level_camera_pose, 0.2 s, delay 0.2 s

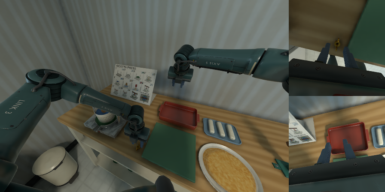R 193 262 500, 18 86 47, 93 1 -37, 34. L -35 486 275, -1 100 1, 93 1 -36, 38. Base. Head 10 34. Camera 1393, 0 56 83, 100 0 0
R548565375518586547593501463034 L491621319499600501593501464038 B500500500 E500500

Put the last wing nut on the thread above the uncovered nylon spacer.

L491628319499600501594501467038
